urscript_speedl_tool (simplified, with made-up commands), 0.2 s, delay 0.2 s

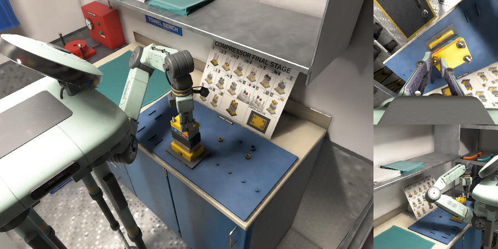R -62 702 715, -1 100 1, -21 -1 98, 18. Base. Camera 912, -6 70 71, 100 9 0

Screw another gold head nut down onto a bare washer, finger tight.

speedl(in_tool([0.000, 0.000, 0.000, 0.00, 0.00, 0.00]), a=5)
rq_move(186)
set_base([0.000, 0.000, 0.00])
